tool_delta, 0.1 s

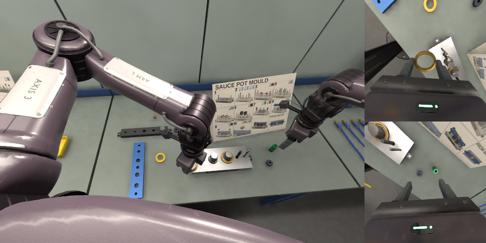R 421 543 305, 0 100 0, 63 0 78, 71. L 30 541 204, 0 100 1, 53 -1 85, 57. Base. Camera 1577, 0 81 59, 100 0 0

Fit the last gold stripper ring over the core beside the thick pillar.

R501505503500500500500 L501505502501500500489 B535491500
